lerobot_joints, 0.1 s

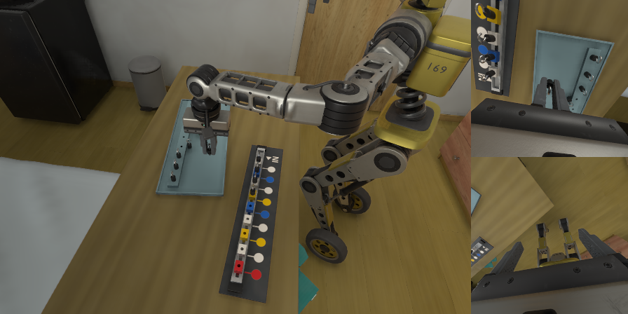R joints 123 18 -87 98 -57 98 -97, 341 -16 300, 0 0 -100, 0 -100 0, 110. L joints 27 94 -31 83 -86 86 -70, 340 585 92, 0 1 -100, 87 49 0, 12. Torso joints 367. Base. Camera -30 984 641, 39 -56 -73, -81 -59 1
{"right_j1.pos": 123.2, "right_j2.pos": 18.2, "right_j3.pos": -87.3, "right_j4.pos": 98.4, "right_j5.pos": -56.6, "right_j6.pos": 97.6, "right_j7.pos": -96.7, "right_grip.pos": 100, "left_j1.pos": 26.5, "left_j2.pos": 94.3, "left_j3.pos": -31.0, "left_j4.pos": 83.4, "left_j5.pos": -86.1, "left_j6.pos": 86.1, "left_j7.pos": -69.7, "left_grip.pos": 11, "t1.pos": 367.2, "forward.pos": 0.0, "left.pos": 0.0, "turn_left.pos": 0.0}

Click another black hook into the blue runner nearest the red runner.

{"right_j1.pos": 123.2, "right_j2.pos": 18.2, "right_j3.pos": -87.3, "right_j4.pos": 98.4, "right_j5.pos": -56.6, "right_j6.pos": 97.6, "right_j7.pos": -96.7, "right_grip.pos": 100, "left_j1.pos": 25.8, "left_j2.pos": 108.7, "left_j3.pos": -45.7, "left_j4.pos": 88.5, "left_j5.pos": -72.0, "left_j6.pos": 72.8, "left_j7.pos": -77.1, "left_grip.pos": 0, "t1.pos": 367.1, "forward.pos": 0.0, "left.pos": 0.0, "turn_left.pos": 0.0}
